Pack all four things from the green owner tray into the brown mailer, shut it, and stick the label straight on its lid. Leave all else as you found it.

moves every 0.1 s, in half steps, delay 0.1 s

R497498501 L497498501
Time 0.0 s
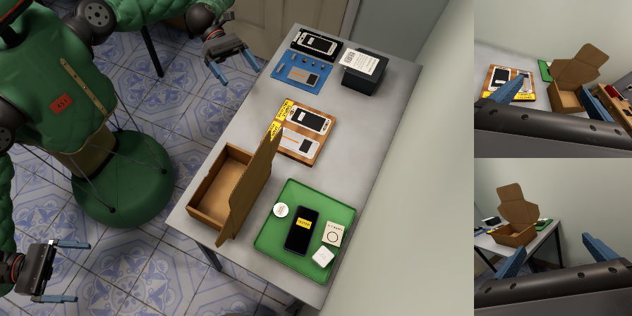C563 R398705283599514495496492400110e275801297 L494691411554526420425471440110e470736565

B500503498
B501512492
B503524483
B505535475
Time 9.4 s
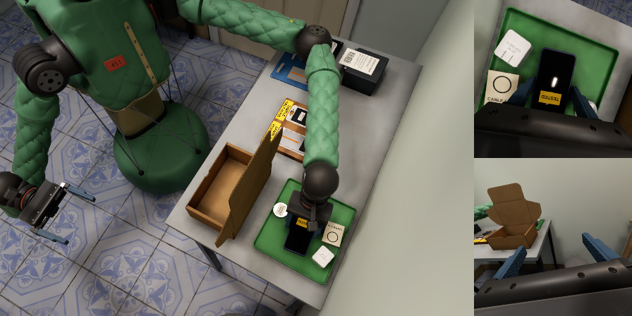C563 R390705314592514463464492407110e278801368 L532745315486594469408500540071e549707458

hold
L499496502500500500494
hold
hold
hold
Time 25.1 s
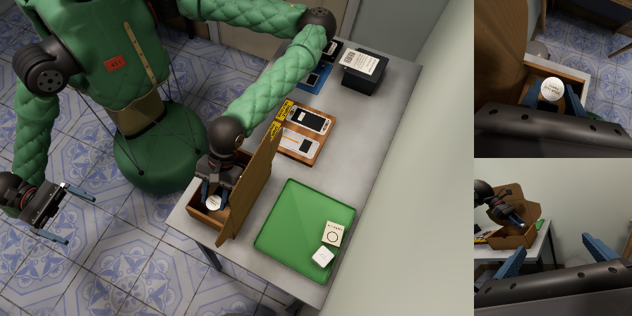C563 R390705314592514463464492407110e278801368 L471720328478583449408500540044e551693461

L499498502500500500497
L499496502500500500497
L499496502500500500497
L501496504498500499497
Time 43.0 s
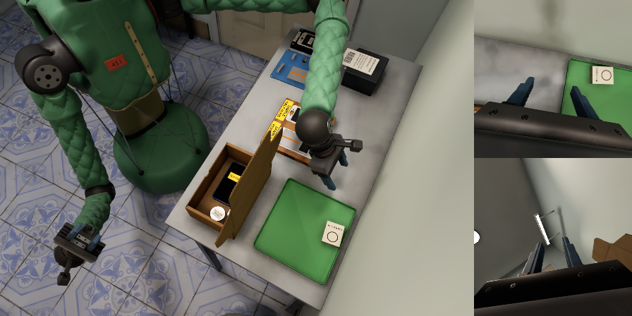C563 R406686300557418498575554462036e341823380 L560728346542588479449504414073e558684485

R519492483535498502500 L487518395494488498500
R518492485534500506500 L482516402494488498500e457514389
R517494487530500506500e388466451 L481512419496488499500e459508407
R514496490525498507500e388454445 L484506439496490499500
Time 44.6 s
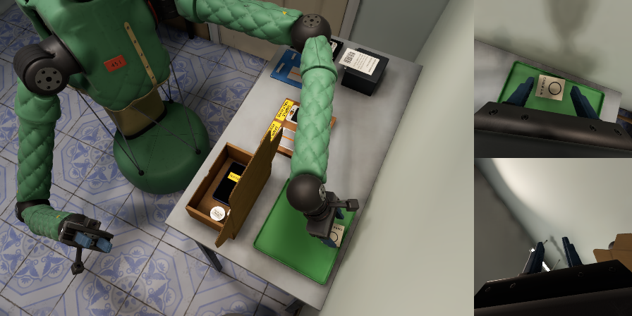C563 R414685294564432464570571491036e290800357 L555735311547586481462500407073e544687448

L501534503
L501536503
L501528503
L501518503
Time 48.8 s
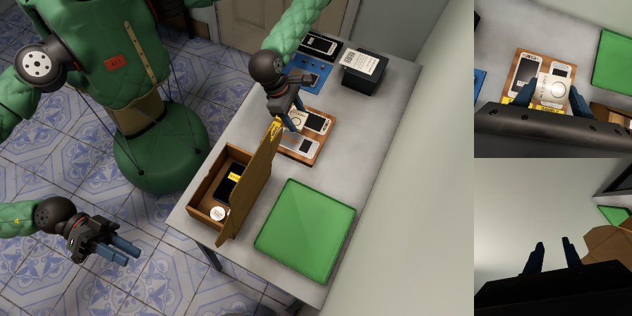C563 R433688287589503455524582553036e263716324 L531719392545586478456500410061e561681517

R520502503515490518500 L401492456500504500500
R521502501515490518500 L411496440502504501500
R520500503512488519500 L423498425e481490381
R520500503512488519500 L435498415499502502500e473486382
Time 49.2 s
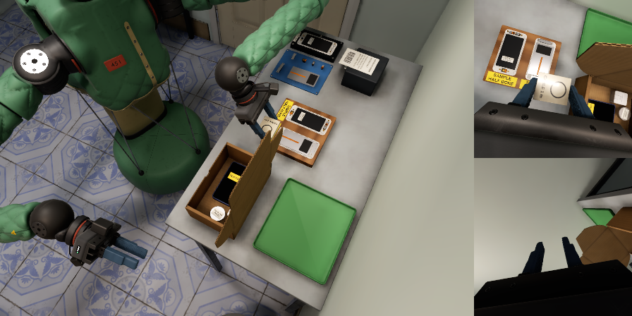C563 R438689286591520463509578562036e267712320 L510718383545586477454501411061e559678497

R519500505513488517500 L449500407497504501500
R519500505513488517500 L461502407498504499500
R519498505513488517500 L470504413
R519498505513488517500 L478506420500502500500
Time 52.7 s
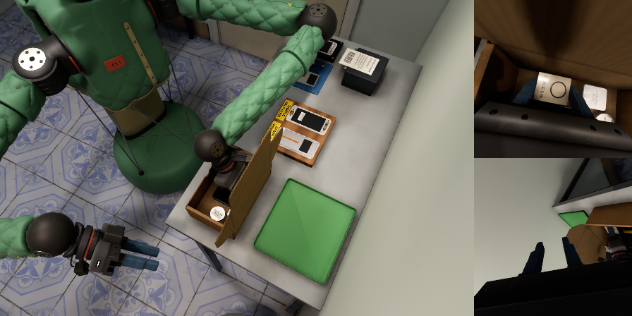C563 R446690286587547486478563575036e282708313 L497744346548583473451500413063e550688460

R515498505508490513500 L501456504500502500500e499480502
R515498505510490514500 L497430508500508500500e501470509
R515498505510488512500 L495412513502516501497e504464518
R518498504510488512500 L491408524504528501500e507460532
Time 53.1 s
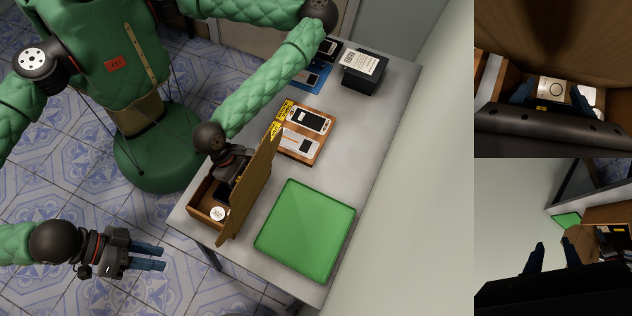C563 R449690287583556495467555577036e288708310 L497733347547584471447500415069e550683461

R518498504510488514500 L490416533504534499500
R517500506510488514500 L493424538504536499497
R518500504509488512500e545494487 L492430540504538501500
R516498504509488512500 L496434541504536501497
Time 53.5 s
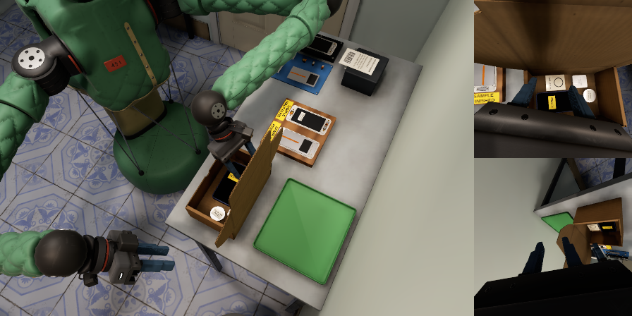C563 R453691287577564508455545577036e297707307 L495716354538585463427503431063e552674471

R516496504510488512500 L496436541504536501500
R518500504510488512500 L498444540504536501497
R518500504509486512500 L503444539504538501500
R518498504509486512500 L509450539503536503497
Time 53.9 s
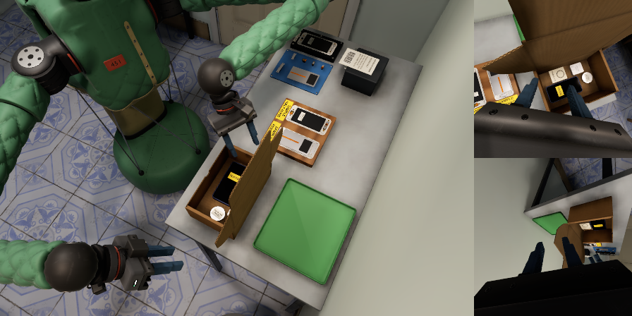C563 R457691287569569520444535575036e306705305 L495703362526586456411504454057e556670484

R518496504510488512500 L511452540503536503500
R518498504510488512500 L518454538503538503497
R517498506509486510500 L523460536504538501500
R518496504509486510500 L530470528504536501497
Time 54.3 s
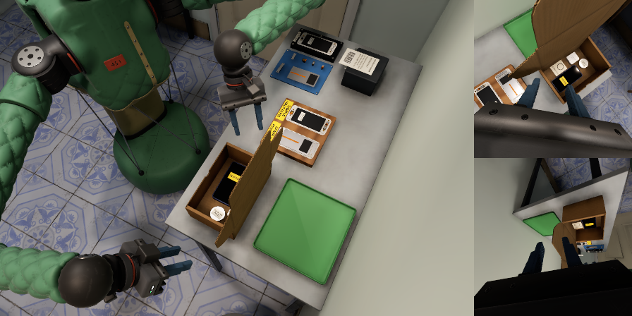C563 R460692288561573532434524571036e316704303 L498693370512588453402503481051e558671498

R518496504511486510500 L539474522504536501500e507518541
R518496504511486510500e562498495 L545482516503536503497
R518498504509486510500e559492496 L547486513503538503500
R519496505510486508500 L545492510503538503497
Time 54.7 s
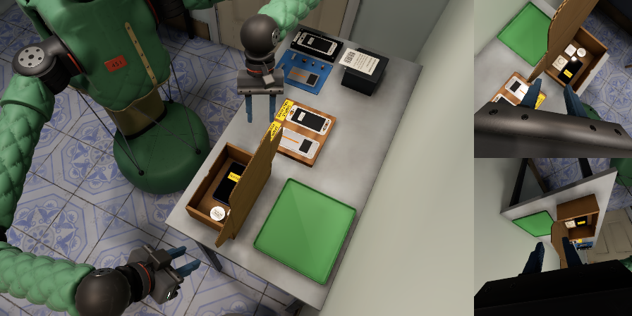C563 R464692288551574544425513565036e326704302 L507689374498589454400502508045e560674508

R518498504510486508500 L544498507504536501500
R518496502510486508500 L545500506502536501497
R518496502510486508500 L542498507501536503500
R514496503508488507500 L530500506501528503497
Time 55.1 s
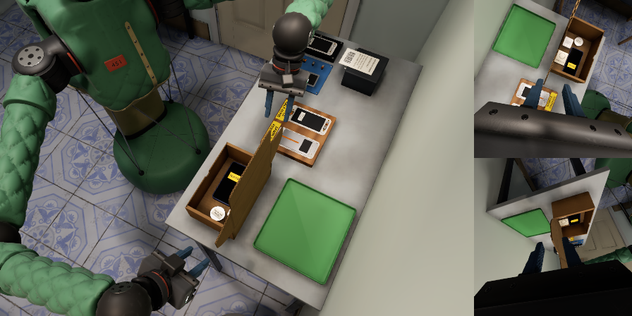C563 R468692288541573554418504557036e337702301 L517689375484590459407500536039e561679512

R509496503507492505500 L520500503502520501500
R503496503 L509496503
L499496502500504500500
hold
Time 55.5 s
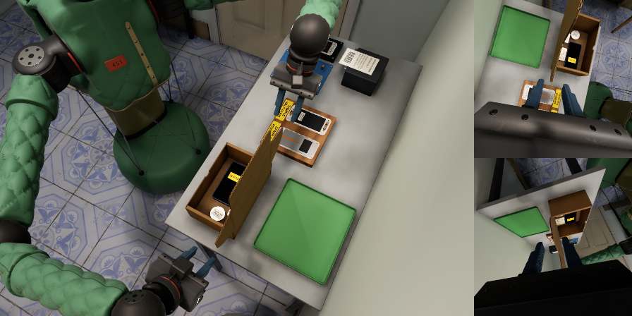C563 R471692289536572559415499553036e343701302 L521689376478590462412498547036e561682512

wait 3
L497498501
hold
L498498499
hold
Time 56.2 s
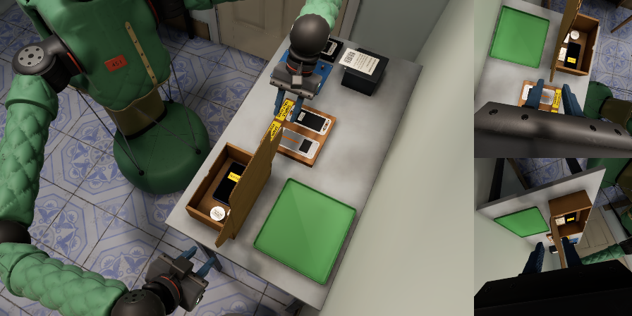C563 R470692289536572559415499553036e343701302 L520689376478590462412498547036e561682512

hold
hold
R507508511500498500500 L496504499
R515522523500496500500 L493514495499500497500
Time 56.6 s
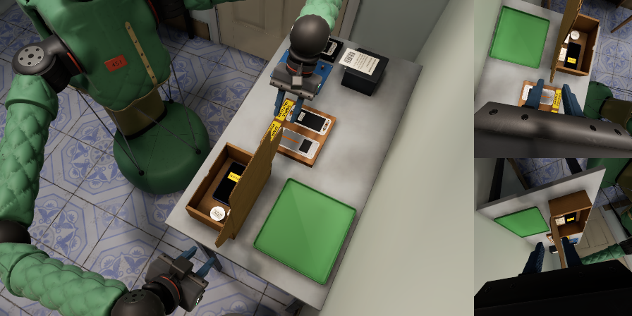C563 R471692289536572559415499553036e343701302 L520689375478590462412498547036e561682512

R524540534498494499500 L493526491
R528548540498494499500e525524503 L490534488
R527548542 L486542484500502500500
R522542540 L487544483
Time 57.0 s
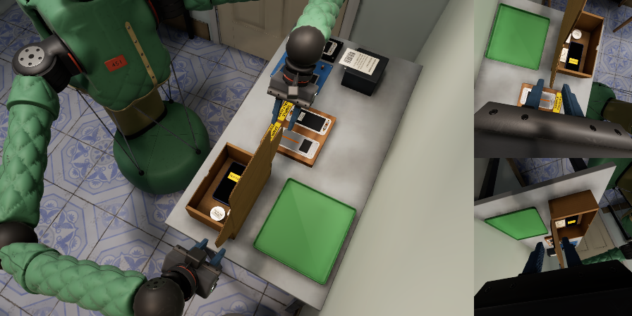C563 R477702297534572560413500549036e346706302 L518698372479590462412499548036e562685509

R516534531 L489540483
R509520522 L491526488
R503508514 L493512495
R500500506 L496502501
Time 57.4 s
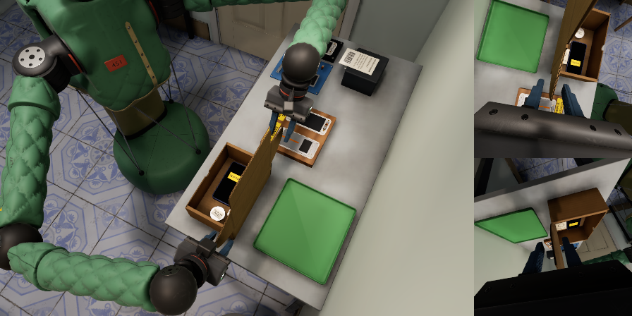C563 R480708302534572560413500550036e346710302 L517704369478590462412499548036e562688507

Le499500491
R499496502500500500464 L499496502500500500464
hold
hold
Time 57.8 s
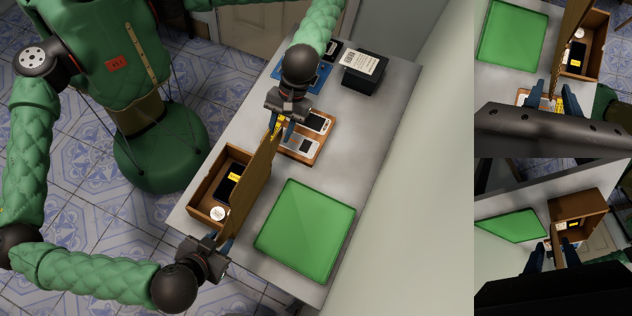C563 R480708302534572560413500550024e346710302 L517704369478590462412499548036e562687508

R497498501
hold
hold
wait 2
R495498502500508500500 L495498502500492500500
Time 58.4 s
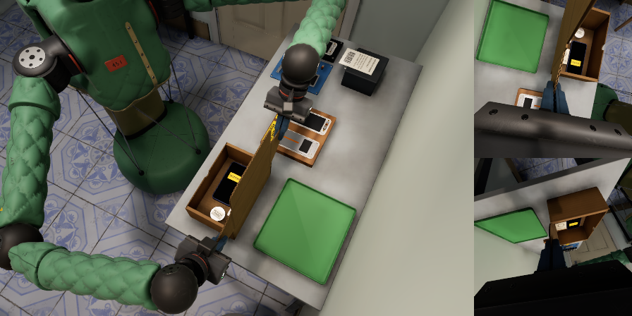C563 R480708302534572560413500549002e346710302 L517704369478590462412499548002e562687508

R492498504500518500500 L492498505500482500500
R488498509500526500500e467502499 L487498506500472500500
R486498510500532500500 L485498507500468500500
R485498512500536500500 L483498505500464500500
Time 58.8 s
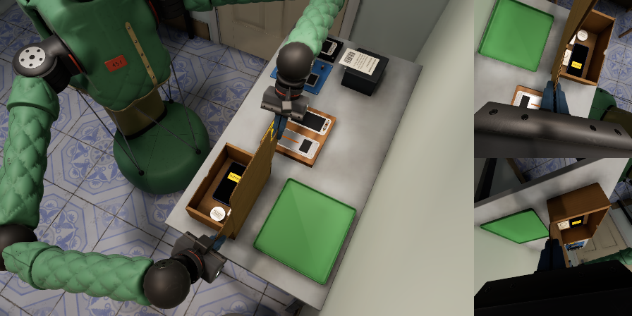C563 R479708303541572556419500559002e341710302 L516704370483590460407500537002e562686509

R488498510500536500500 L483498505500464500500
R489498513500538500500 L484498503500462500500
R489498513500538500500 L484498503500462500500
R491498514500536500500 L484498503500464500500e496484477
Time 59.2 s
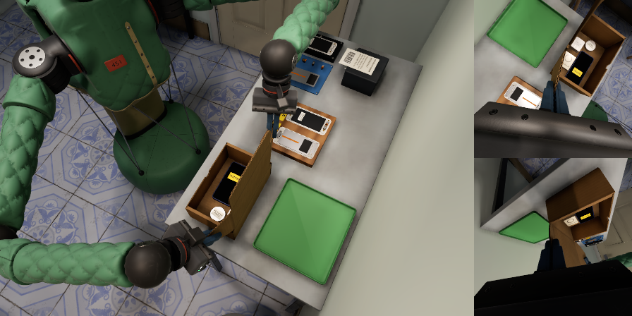C563 R476708305555572543439500579002e329711302 L512704371495590456401500511002e561683508

R493498514499534502500 L485498501502464501500e495480473
R492498516499536502500 L483498500502464501500
R492498516500536500500e476484502 L483498500503462499500
R494498517500536500500 L484498498503464499500
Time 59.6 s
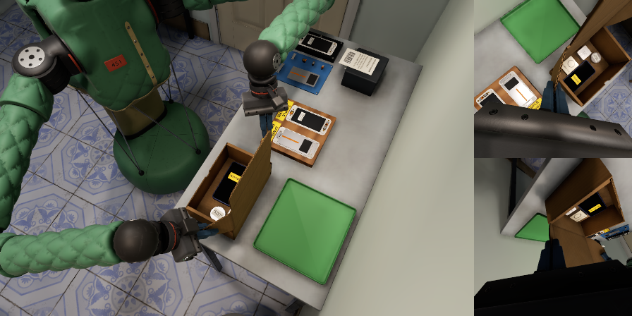C563 R474708308564572526463500593002e320709302 L509704370507590456401500483002e560679505

R496496518499536502500 L484498496502464501500
R498496518499534502500 L486498497502464501500
R498498518500534500500 L486498497502464501500
R498498516500536500500 L487498495500464500500
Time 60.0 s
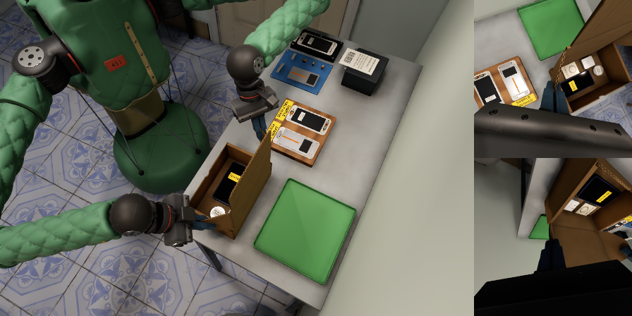C563 R473708311569572505493500600002e315704303 L505704369521590461411500454002e559674496

R500498517500536500500 L487498495500464500500
R500498517498534499500 L487498495501464498500e487478455
R500500519499536497500 L485498495499464496500
R500502519498536495500 L485500495498464495500
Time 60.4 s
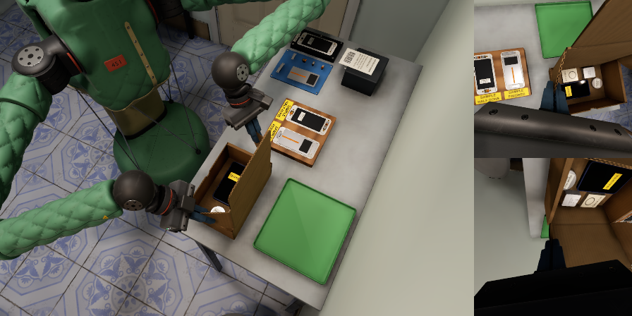C563 R473708314569571488517500599002e316702303 L503705368530589466425500434002e557670489

R500502519496534492500 L484502496495466492500
R497504520494532487500 L482504498491468488500
R495508519493530485500e513512498 L481506500490470486500
R494510517492524480500e502518501 L480510503487476483500e483488458
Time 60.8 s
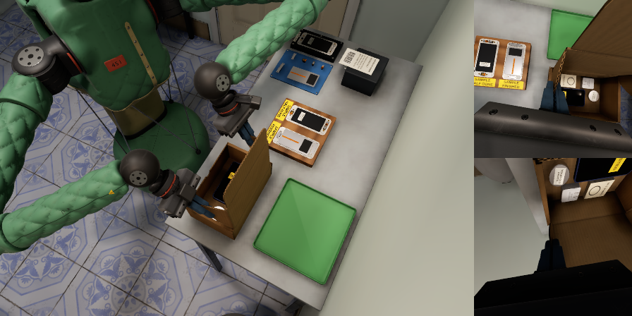C563 R473709318568566468542501591002e318703302 L499706366543586472444501417002e553666480

R492514516490516475500 L481512506485482477500e481468465
R489516513486508474500 L480516510484490473500e479454471
R485522512483504470500 L481522512484496469500e478464473
R486520510483502470500 L483520513484498469500e475462470
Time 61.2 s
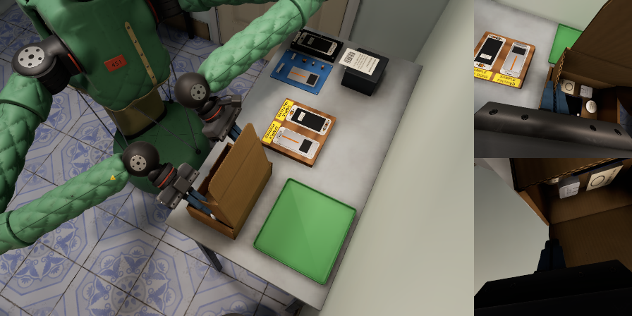C563 R471712321575548454553499585002e315709303 L495709367560573469456499410002e549659474

R488524509483500470500 L484522514482498468500e470452466
R489522507484500473500 L485520512483500470500e461446460
R491520507485500477500 L488518510486500474500e461450460
R494514506489502483500 L493512508488498481500e465462466
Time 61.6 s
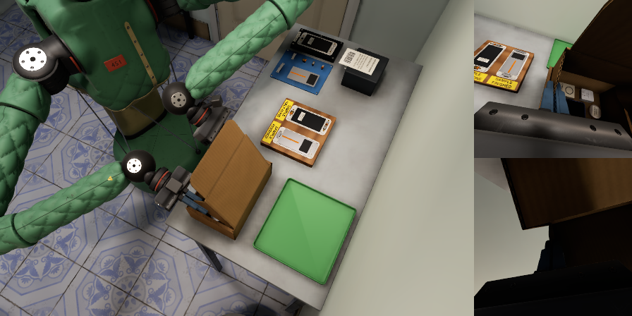C563 R469717322583524450552497585002e307721306 L491714368575553461455498411002e543648467

R496510505493502489500 L496508505492498487500e474474472
R499506504 Le485490482
R501502503500500500500 L501498504499500497500
hold
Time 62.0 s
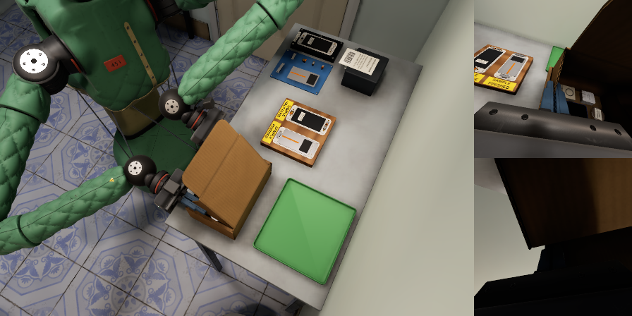C563 R468719323585512448552497585002e305727308 L490717369580543458455497411002e537641463

L501496504498498499500
R499500502
hold
L499496502500498500522
